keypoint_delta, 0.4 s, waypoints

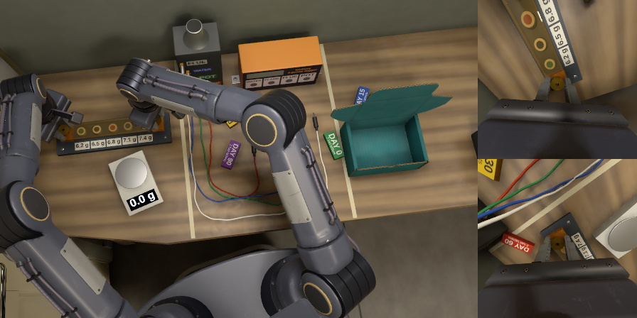R -204 1079 410, 0 100 0, -36 0 -93, 27. L -434 1078 382, 0 100 0, -37 0 -93, 27. Base. Camera 1965, 0 96 27, 100 0 0

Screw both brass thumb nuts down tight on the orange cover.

R500500500520500472478500530 L500500500479500528520500471 B500500500
